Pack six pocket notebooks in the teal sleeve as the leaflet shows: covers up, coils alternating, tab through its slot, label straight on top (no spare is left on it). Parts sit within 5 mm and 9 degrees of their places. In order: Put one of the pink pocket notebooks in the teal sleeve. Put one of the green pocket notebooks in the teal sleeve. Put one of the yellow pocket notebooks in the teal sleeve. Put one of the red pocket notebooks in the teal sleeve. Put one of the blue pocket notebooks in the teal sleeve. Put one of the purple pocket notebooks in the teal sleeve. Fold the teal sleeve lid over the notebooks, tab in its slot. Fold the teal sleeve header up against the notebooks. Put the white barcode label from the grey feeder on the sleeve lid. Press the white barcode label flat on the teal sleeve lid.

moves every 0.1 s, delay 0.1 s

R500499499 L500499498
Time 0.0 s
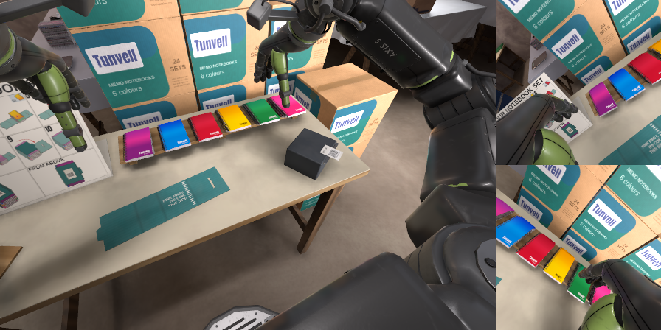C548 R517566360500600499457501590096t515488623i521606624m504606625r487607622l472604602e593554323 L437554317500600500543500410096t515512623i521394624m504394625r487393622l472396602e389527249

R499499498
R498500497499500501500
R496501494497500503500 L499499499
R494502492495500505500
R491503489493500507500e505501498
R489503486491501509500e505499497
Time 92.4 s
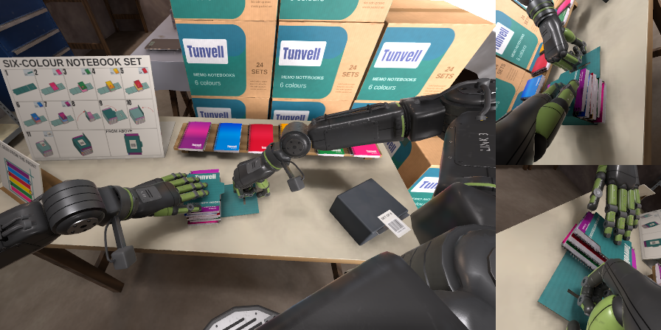C548 R505632331501600500400501492005t516518607i520533576m506544574r490540566l478539560e596554321 L456620312489598518423503436029t555396575i527357597m504347602r483355597l460377585e382574243

R494483498500500501500
R492482498500500503500e499493500
R491480498499500508500
R490477498499500513500
R488477498499500515500 Li501502502
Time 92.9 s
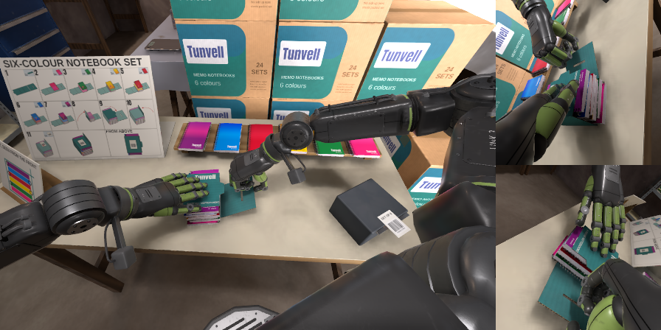C548 R502624331495600500400495492006t516518607i520533576m506544574r490540566l478539560e597552320 L456620312489598518423503436029t555396575i527357597m504347602r483355597l460377585e382574243

R486478498498500516500 L500501498
R485480498498500516500 L500500498m501502502
R484482498499500515500 Li501501501
R483485497499500510500 L499499499
R482488497
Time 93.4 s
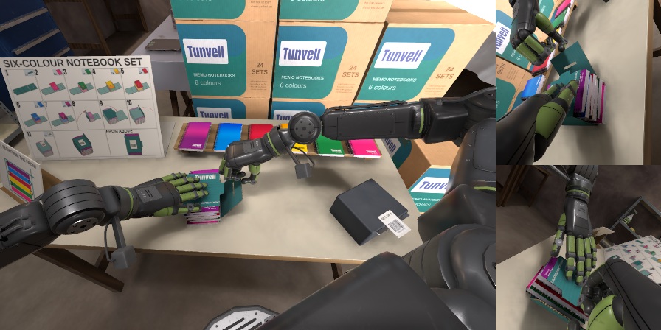C548 R493613331467594498406467492005t516519607i520533576m506544574r490540566l478539560e602556316 L456620312489598517423502436029t555396575i527357597m504347602r483355597l460377585e382574243

R482492497500500501500 L500499498
R484494497
R488496497e490494508 Li500500501
R490496498e490494506
R492497498e491495505
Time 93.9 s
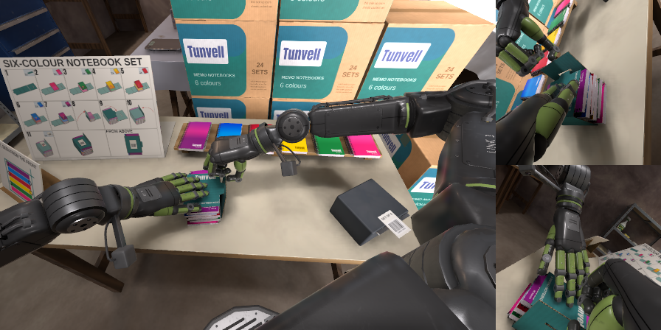C548 R485609330463593497407463493005t516519606i520533576m506544574r490540566l478539560e596555321 L456620311488598517423501436029t555396575i527357597m505347602r483355597l460377585e383573243

R493499498 Li500500499m501501501
R494499498
R495499499 L500499499i500501500
R496499499 Li500499499
L500499499i500499498
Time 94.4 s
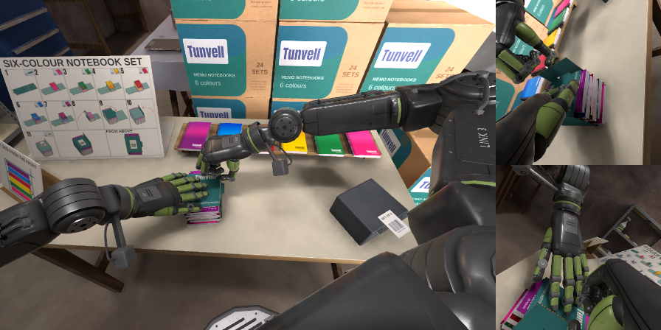C548 R481608330464593497407463493004t516519606i520533576m506544574r490540566l478539560e592552323 L456619311488598517423501436028t555396575i527358599m505347603r483355597l460377585e383573243

hold
Li500499498
hold
Li501499496m499500500
Li501498496
Li501498496
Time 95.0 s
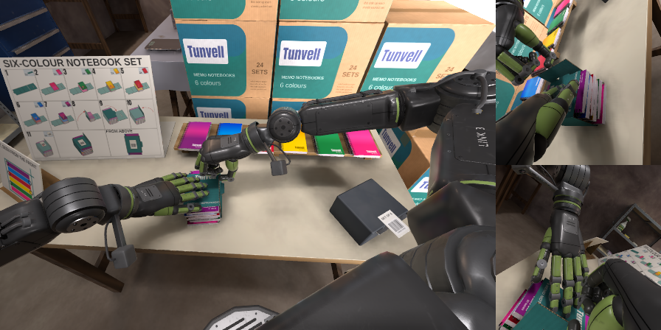C548 R481608330463593498407463493004t516519606i520533576m506544574r490540566l478539560e592552323 L456619311488598516423501436028t555396575i527357597m504347603r483355597l460377585e383573244

Li500499500
Li500501502
L500498500m501500500
hold
hold
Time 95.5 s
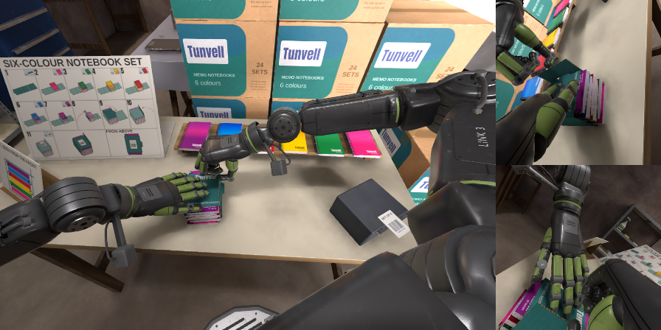C548 R481608330463593498407463493004t516519606i520533576m506544574r490540566l478539560e592552323 L456619312488598516423501437029t555396575i527357597m505347602r483355597l460377585e383573244

hold
R505500499 Lm499500500
R509500499
R507499499
hold
hold
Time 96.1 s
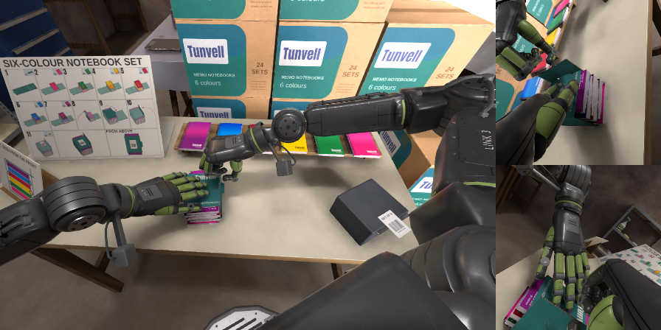C548 R483608330463593497407463493004t516519606i520533576m506544574r490540566l478539560e595553322 L456619312488598516423501437029t555396575i527357597m504347602r483355597l460377585e383573244

hold
hold
R506494499500500498500 L498487499
R512488500500500496500 L495475501499500499500
R517482500501500494500 L494465508496500497500
